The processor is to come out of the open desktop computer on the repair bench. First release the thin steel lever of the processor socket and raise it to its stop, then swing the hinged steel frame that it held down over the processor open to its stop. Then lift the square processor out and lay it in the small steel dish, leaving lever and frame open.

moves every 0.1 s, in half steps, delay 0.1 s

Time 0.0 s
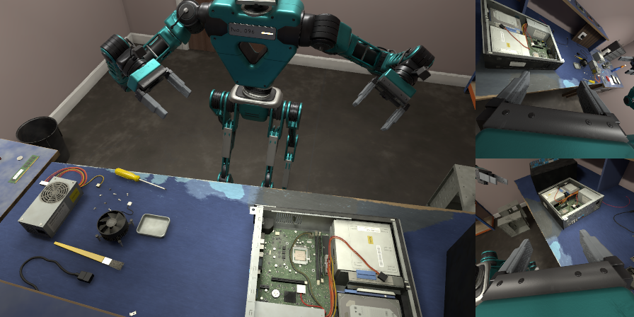C548 R461645431574551456448501415094e405671503 L593655428433544440426457551094e634672521

hold
L492508494500498500500
L483522480503494500500
L471538466504488501500
L460552454506482502497
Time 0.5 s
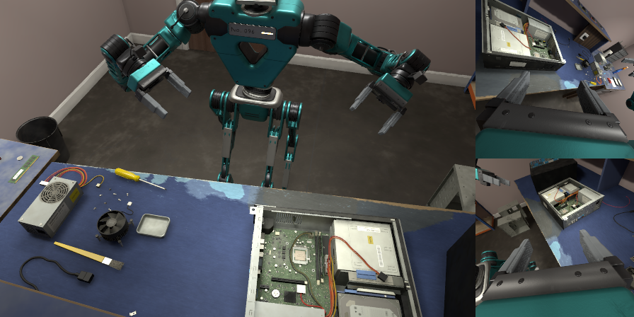C548 R461645431574551455448501415094e405671503 L590658425435545439424456548094e635672521

L451560446507478501500
L449562439510474500500
L449556437510470500500
L451548436510468503500
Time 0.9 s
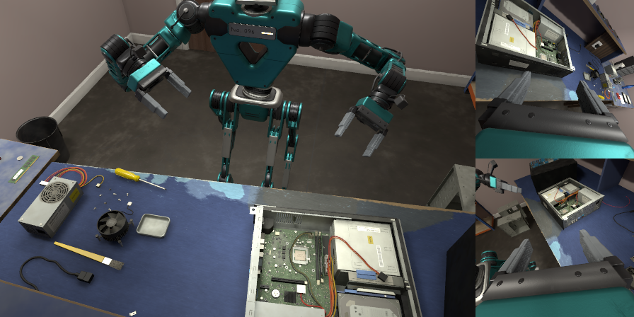C548 R461645431574551455448501415094e405671503 L580672412446549432417453531091e638669515

L454538439510466503500
L460528441512466502497
L470518449510468500500e497472404
L479512457509470502500e490484419
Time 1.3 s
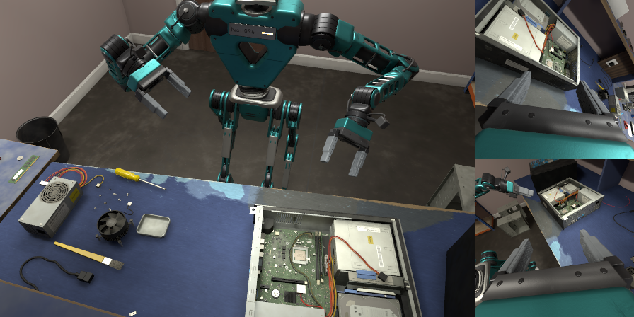C548 R461645431573551455448501415094e405671503 L570679399463555425414450506091e640663496

L485508462509472502500e470524433
L485506459509470502500
L479504457512468502500
L478500458512468502500
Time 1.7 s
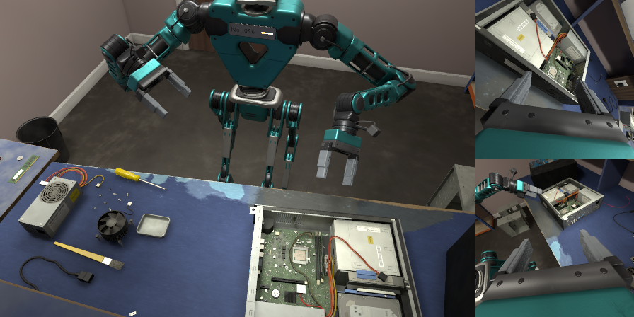C548 R461645431573551455448501415094e405671503 L566681390480560422415449483088e634667480

L481498461512468502497
L482496462512466502500
L484494463512466502500
L484492466512468502500e437496438
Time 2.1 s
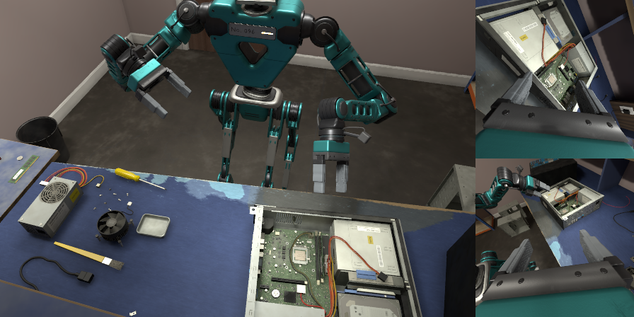C548 R461645431573551455448501415094e405671503 L562681381498567425424451458085e617677464

L486490467512468502500e447478438
L487488466512466502500e448470441
L488486467512466502500e449466445
L487484469512466502500e450460448
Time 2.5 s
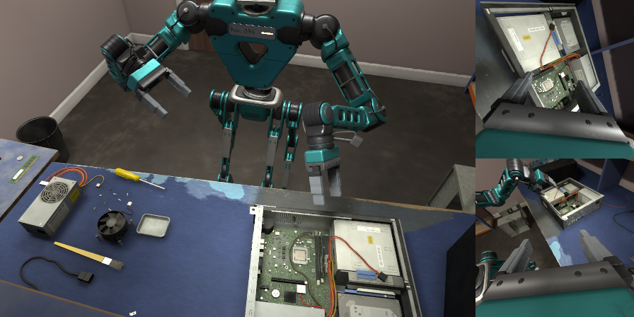C548 R461645431574551455448501415094e405671503 L559678374516573434438455436085e604673451

L489484470512468502497e450458454
L489482470512468502500e449454458
L489480470512468502500e448448459
L489478470512468502500e447446464
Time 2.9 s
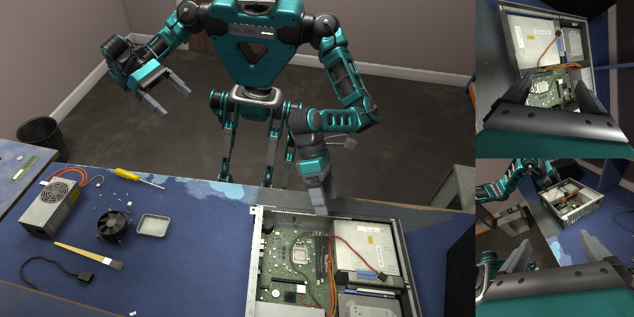C548 R461645431574551455448501415094e405671503 L556675367530579447457461418082e593664440

L490478471512468502500e443444468
L490478474509468502500e445442473
L491478477509472502500e448440478
L493484481507480501500e456450484
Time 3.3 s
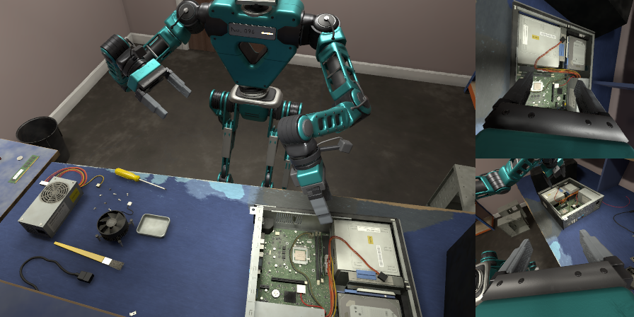C548 R461646431574551455448501415094e405671503 L554670361541583462480468408082e580651433

L495488488504486501500e470466493
L499494494502492501500
hold
L500500500
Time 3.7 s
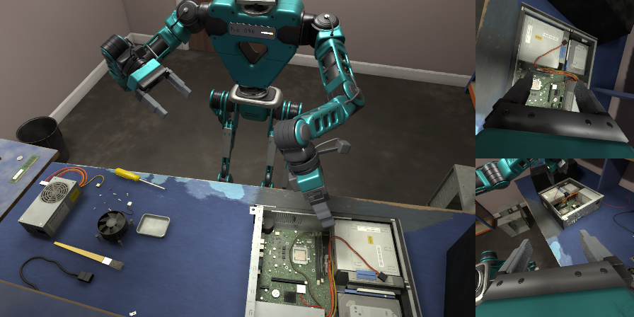C548 R461645431574551455448501415094e405671503 L554668358543585469489471405082e573643431

hold
L500502500
R500506500e500506500 L500506500e500506500
R500516500e500518500 L500516500e500516500
R500530500e498530499 L500530500e500528500
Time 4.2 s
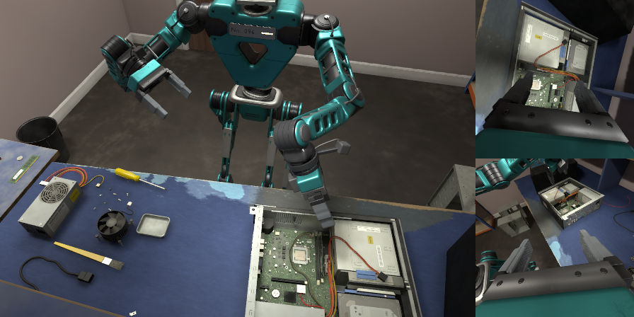C548 R461646431574551455448501415094e405671503 L554669359543585469488471405082e573644431

R500540500e500540500 L500540500e500538500
R500548500e502546504 L500548500e500544500
R500548500e501544506 L500548500e500544500
R500544500e499540502 L500544500e500542500
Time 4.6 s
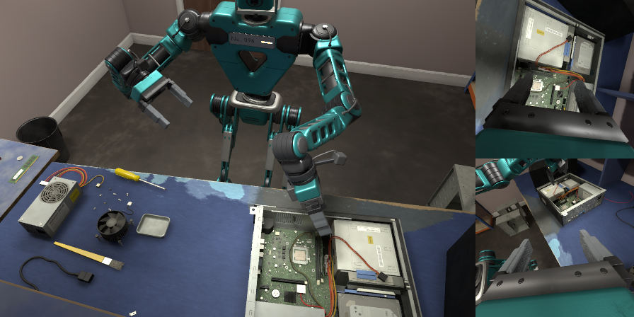C548 R461656431574551456448501415094e405680503 L553678359543585469488471405082e574652431

R500542500e500542500 L500542500e500542500
R500538500e501540498 L500538500e498540499
R500538500e500538500 L500538500e498538499
R500536500e498536499 L500538500e498536499
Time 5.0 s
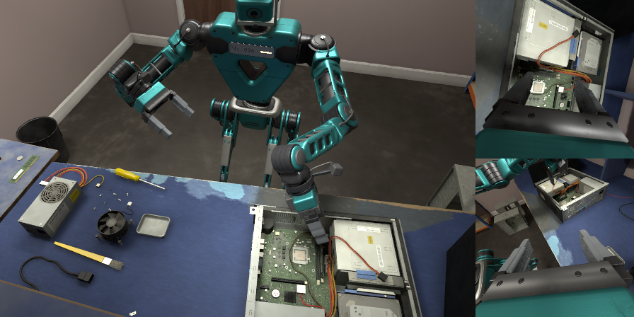C548 R461665431574551455448501415094e405689504 L554687358543584469488471405082e574661431

R500538500e498538499 L500538500e500538500
R500542500e500542500 L500540500e500540500
R500542500e501542498 L500540500e498540499
R500542500e500542500 L500542500e500542500
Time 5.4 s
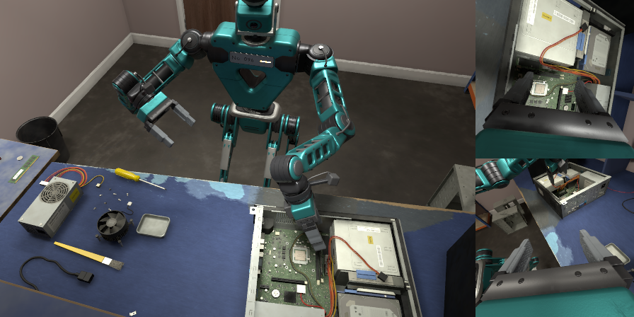C548 R461674431574551456448501415094e405698504 L553696359543585469488471405082e574670431

R500540500e500540500 L500542500e498542499
R500540500e500540500 L500540500e498540499
R500534500e500538497 L500534500e498536499
R500526500e499532492 L500526500e498530499
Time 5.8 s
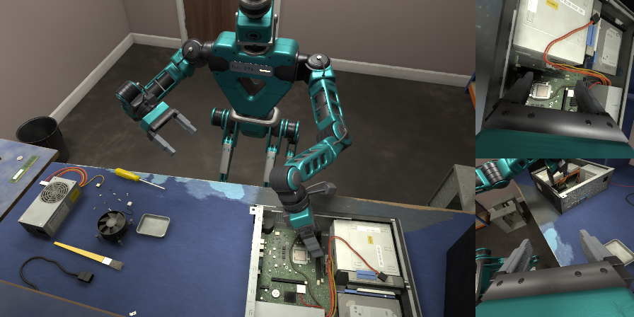C548 R461683431574551455448501415094e405707504 L554705358543584469488471405082e574679431

R500514500e499518494 L500514500e498518499
R500504500
hold
hold
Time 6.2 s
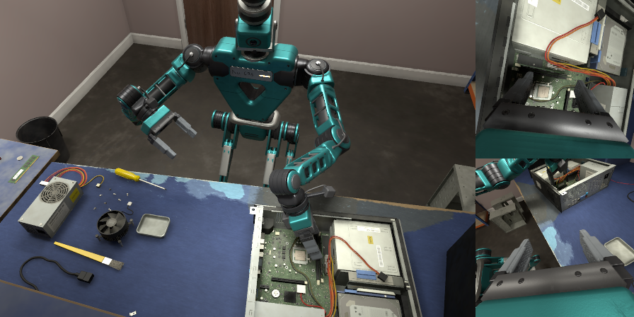C548 R461685431574551455448501415094e405711503 L554707358543584468488471405082e573683431

hold
hold
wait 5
L501506498500500500460
L500514497500500500460
